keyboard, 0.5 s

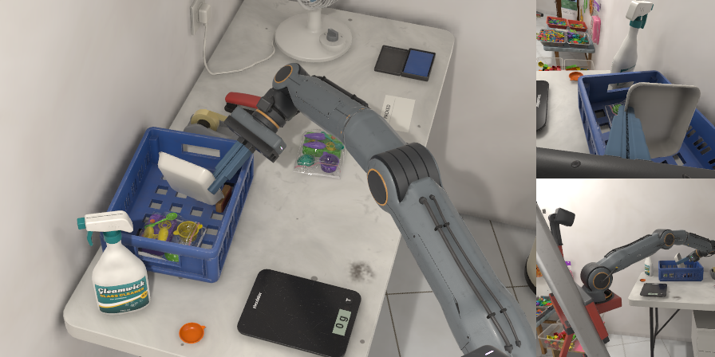R -104 1338 1289, -63 50 -59, -73 -11 68, 1. Camera 2219, 1 71 70, 100 -1 0

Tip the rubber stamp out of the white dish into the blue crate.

> a10 f18 s17 i19 l10 x1
